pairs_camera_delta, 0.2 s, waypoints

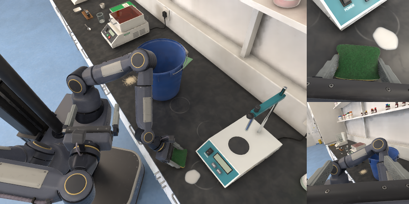R -165 21 584, -2 -75 66, 100 -2 1, 110. L 121 263 972, 71 54 45, -25 79 -56, 77. Camera 962, -11 -60 -79

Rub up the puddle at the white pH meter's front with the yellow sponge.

R: position x=+0 y=+0 z=+1 | L: position x=+37 y=+43 z=-35 rotation rx=+0.1 ry=+0.4 rz=+0.3 grip=-1
